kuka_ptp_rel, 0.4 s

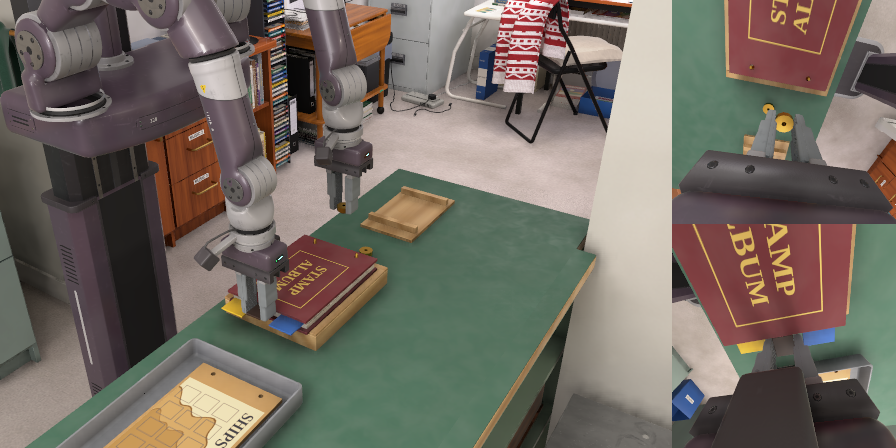R joints 0 42 39 84 0 15 -90, 437 -189 64, 1 0 -100, 100 -1 1, 27. L joints -16 32 38 90 0 19 106, 421 86 121, 1 0 -100, -100 -1 -1, 24. Torso joints 859. Base. Camera 1049 -892 747, -48 72 -50, 84 55 -1

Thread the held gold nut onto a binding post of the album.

R: PTP_REL {A1 -0.05, A2 0.32, A3 0.19, A4 -0.16, A5 -0.66, A6 -0.59, A7 0.67}
R: GRIP(44.3)
L: GRIP(0.2)
